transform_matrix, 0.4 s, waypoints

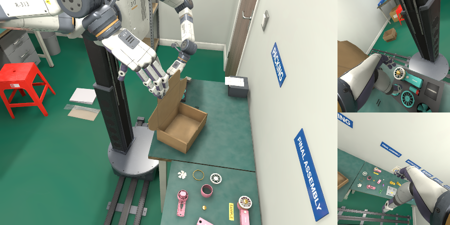R 379 -472 607, 0 0 -100, 100 0 0, 96, tips 15 -12 123, 21 106 124, 4 106 125, -13 107 122, -28 104 102. L 240 133 107, -2 0 -100, 43 90 -1, 61, tips 15 -9 124, 24 -84 126, 6 -85 125, -10 -40 66, -21 -39 60. Base. Camera 594 -854 965, -24 64 -73, 93 36 1
right matrix: 0.000 1.000 0.000 0.379 1.000 0.000 0.001 -0.472 0.001 0.000 -1.000 0.607; gripper: 0.096; thumb: 0.015 -0.012 0.123; index: 0.021 0.106 0.124; middle: 0.004 0.106 0.125; ring: -0.013 0.107 0.122; little: -0.028 0.104 0.102
left matrix: -0.901 0.433 -0.017 0.240 0.433 0.901 -0.004 0.133 0.014 -0.011 -1.000 0.107; gripper: 0.061; thumb: 0.015 -0.009 0.124; index: 0.024 -0.084 0.126; middle: 0.006 -0.085 0.125; ring: -0.010 -0.040 0.066; little: -0.021 -0.039 0.060
base: 0.000 0.000 0.000

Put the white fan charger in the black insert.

right matrix: 0.000 1.000 0.000 0.379 1.000 0.000 0.000 -0.472 0.000 0.000 -1.000 0.607
left matrix: -1.000 0.005 -0.009 0.252 0.005 1.000 -0.007 0.173 0.009 -0.007 -1.000 0.102; little: -0.021 -0.040 0.060
